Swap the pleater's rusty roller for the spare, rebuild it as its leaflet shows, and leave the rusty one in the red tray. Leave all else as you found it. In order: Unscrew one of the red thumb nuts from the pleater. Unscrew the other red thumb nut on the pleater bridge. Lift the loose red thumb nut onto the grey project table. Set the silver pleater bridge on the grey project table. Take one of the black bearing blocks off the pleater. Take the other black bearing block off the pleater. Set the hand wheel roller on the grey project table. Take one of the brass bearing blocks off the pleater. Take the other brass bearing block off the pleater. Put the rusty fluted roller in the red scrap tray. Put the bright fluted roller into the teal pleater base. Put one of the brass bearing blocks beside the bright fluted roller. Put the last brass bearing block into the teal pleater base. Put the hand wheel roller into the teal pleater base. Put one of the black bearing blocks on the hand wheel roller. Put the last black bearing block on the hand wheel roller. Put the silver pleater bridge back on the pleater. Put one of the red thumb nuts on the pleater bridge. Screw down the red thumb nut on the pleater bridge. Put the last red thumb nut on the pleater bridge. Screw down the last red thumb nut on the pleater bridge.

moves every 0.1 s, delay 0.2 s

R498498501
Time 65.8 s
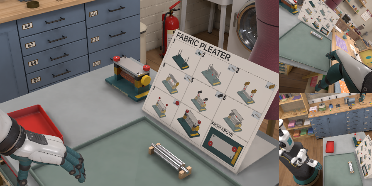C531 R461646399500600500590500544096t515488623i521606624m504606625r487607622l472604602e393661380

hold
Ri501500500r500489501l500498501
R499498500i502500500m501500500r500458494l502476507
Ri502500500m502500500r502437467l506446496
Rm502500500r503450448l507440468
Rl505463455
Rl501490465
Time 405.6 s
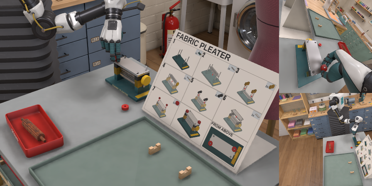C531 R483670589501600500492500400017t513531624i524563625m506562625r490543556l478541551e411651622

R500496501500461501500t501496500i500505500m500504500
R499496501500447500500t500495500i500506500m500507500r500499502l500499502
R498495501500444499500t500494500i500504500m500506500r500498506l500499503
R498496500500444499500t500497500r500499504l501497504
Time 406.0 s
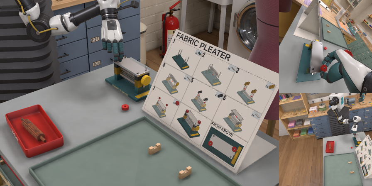C531 R484669589499600500529500404025t515527624i524567625m506566625r490543556l478541551e406653621

R499497500500445500500m501501500r501497504l501499505
R499498501500446500500r501498504
R499498502501448500500l500501503
R499499502501450500500r500500502l500500502
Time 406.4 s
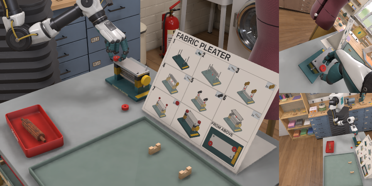C531 R483668588500600499594500466033t514523624i524570625m506571625r490539563l479539557e388654596

R500499502501451500500r499500502
R500499502501451500500r499501501
R500498501501451500500r500501501
R501498500501453500500r500501501
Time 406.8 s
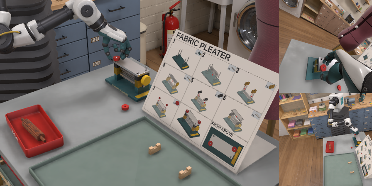C531 R483669588500600498595501530033t514523624i524570625m507571625r490539565l478539559e384644573

R501498500501453501500
R501498500501452501500
R501498501501449501500
R501499501501446501500
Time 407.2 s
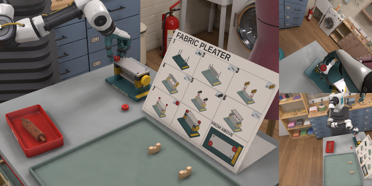C531 R483669588500600498553501585033t514523624i524570625m507571625r490540566l478539559e392633562

R500500502501452501500t501508500i500491500m500491500
R499500502500473501500t501511500i500489500m500489500
R499501501t500505500i500495500m500496500
R498500500t500504499i499499499m499500499r500500499
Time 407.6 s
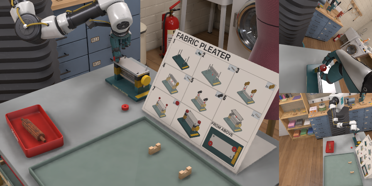C531 R484669588501600500486500599024t515527624i524566625m507566625r490540566l478539559e412635574

Rt501511496i498495497m499496497r500500497l501500497
Rt502518494i498492497m499493496
Rt502514496m500493498r500500497
R499499501500509500500t501509498i499494499m500495499r500500497l501501498
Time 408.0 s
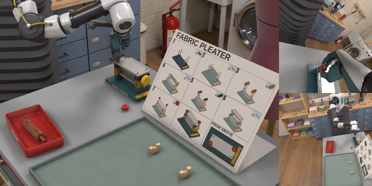C531 R484670588500600500483500599018t515531623i523564625m506564624r490540564l479539557e415635576

R499499501500530500500l501501498
R498499500500548500500t501512497i499492498m500494498r500500497l500500498
R498499500500553500500t501514496l500500498
R498499501500551499500t502516495i499491497m500492497r500501497l500500498
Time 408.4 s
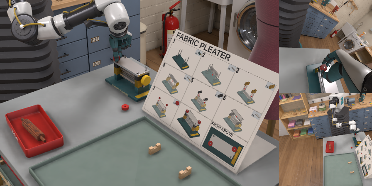C531 R484670588500600499522501598018t515531623i523564625m506563625r490540561l479540555e404635568

R499499502500550499500l500501498
R499499502500550499500r500501498l500501498
R500499502500550499500r500501498
R500499502500550499500
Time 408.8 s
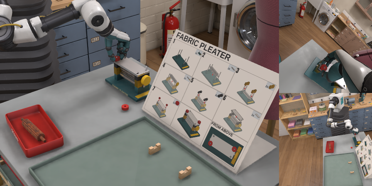C531 R483670588500600499582501557017t514532623i524563625m506564625r490541558l478541552e387636563

R500499502500550500500
R500499501500550500500r499502499l500501499
R501499501499551500500
R500499501499553500500
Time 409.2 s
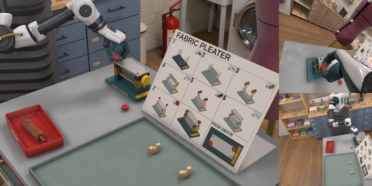C531 R483670588500600501599500487017t514531623i524563625m506563625r490542556l478541551e385651586

R500499501499554501500
R501499501500557501500
R501499501499557501500
R501499501499557501500
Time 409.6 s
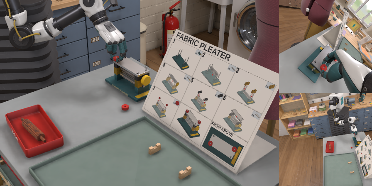C531 R483670589500600501560501420017t514531624i524563625m506563624r490543556l478542550e396656614

R500499501499554500500
R500498501499534500500
R500498501499513501500t503512496i499494498m500495498
Rt501504499i500498499m500498499
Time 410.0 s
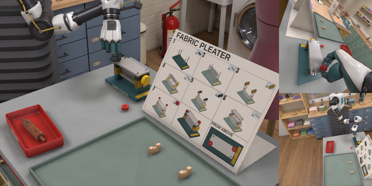C531 R483670589501600500497500400017t513531623i524563625m506563624r490543556l478542550e408652622

R499498501500496500500t500499500i500501500m500501500
R499498501500477500500t500497500i500504500m500503500
R499497501500456500500t500496500i500505500m500505500
R499496501500446500500t500497500
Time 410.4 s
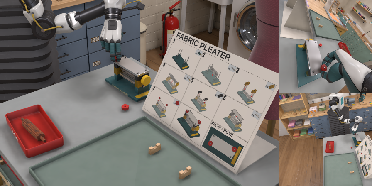C531 R483670589500600500507500400021t513528624i524565625m506565625r490543556l478542550e408652622

R498495500500444499500
R498496500500444499500t501498500m500502500r500498504l500498504
R499497500500445500500i499501501l500499503
R500498501500447500500t502498501i499502501m501501501r500498507l501498505
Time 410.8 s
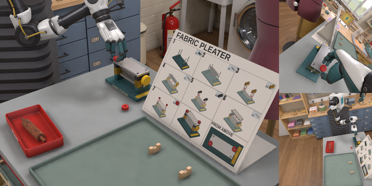C531 R483669588500600500570500429028t513526624i524568625m506568625r490543556l478542551e396656614

R500498502501448500500r500500504l501499502
R499499502501450500500r500500504l500500502
R499499502501451500500l500500502
R500499501501451500500m500501500r500500502
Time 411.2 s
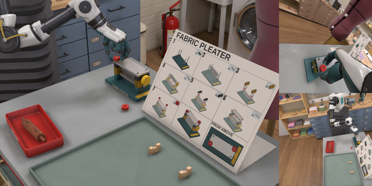C531 R483669588500600498600500509032t515523624i523570626m507570626r490541563l478540556e384647577

R501498501502452500500r500500502
R501498500501453500500l501500502
R501498500501452501500r500499501
R501498501501450501500
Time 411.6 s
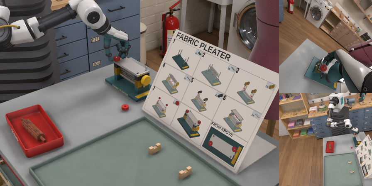C531 R483669588500600499576501565032t515523625i523570626m507571626r490541565l478540558e387635563

R501498501501448500500l500499501
R500499501500446500500t500502500i500498500m500498500
R500499502501457501500t500509500i500491500m500491500
R500500502501479502500t500507499i500497499m500497499l500500499
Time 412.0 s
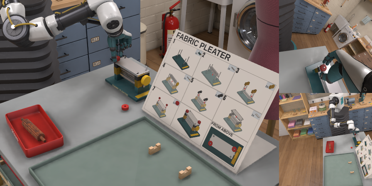C531 R483669588501600499511501599032t515524625i523570626m507571626r490540566l479539559e403634567

R499501501t500505500i500495500m500495500l501500500
R498500501499500500500t500502499m500498499
Rt501509498i499493499m499494499r500500499l501500499
Rt502517495i499491497m499492497r500500497l500500497
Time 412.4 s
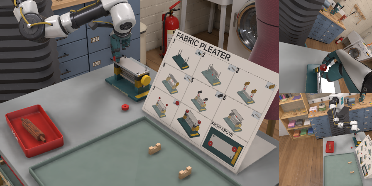C531 R484670588500600500483500599021t515529625i524565626m507565625r490540566l479539559e415635576

Rt502520493i499490496m499491496l501500497
Ri499491497r500500497l501500497
R499498501500505500500i498490497m500491497r500500497
R499498500500526500500t501519494l500500498
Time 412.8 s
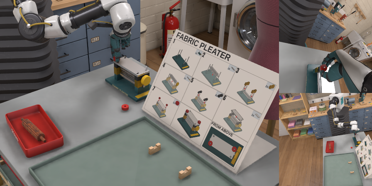C531 R484670588500600500483500599017t515531624i524563625m506563625r490540563l479539557e414635576

R498499500500546500500r500500497l500500498
R498498501500553500500
R499499501500551500500m500490496r500501497l500501498
R499499501500550499500
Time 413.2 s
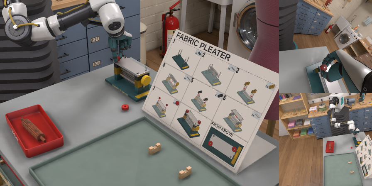C531 R483670588500600499528501596017t514531624i524563625m506564625r490540560l479539554e405635568

R499499501500550499500
R499499502500550499500t504518494r500501499l500501499
R500499502500550500500
R500499502500550500500
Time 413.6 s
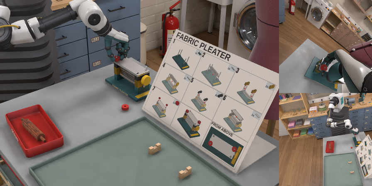C531 R483670588500600500585500552017t514531624i524563625m506564625r490540558l479540552e387635563

R500499501499550500500r500501499l500501499
R500498501499551500500
R500499502499553501500
R500499502499554501500r499501499
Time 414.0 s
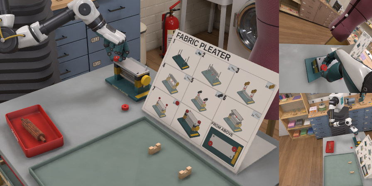C531 R483670588501600501596500473017t515531624i524563625m506563625r490542557l478541551e386653592

R500499501499555501500
R501499501499557501500
R501499502499558501500
R501498502499556501500
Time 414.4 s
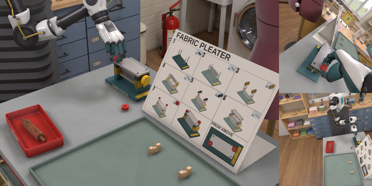C531 R483670589501600501546500411017t515530624i524562625m506563625r490543556l478542551e399655618

R500498501499539501500
R500498501499517501500t503517495i499492498m500492497
Rt501507498i500497499m500497499
R500498501500499500500t500499500i500501500m500501500
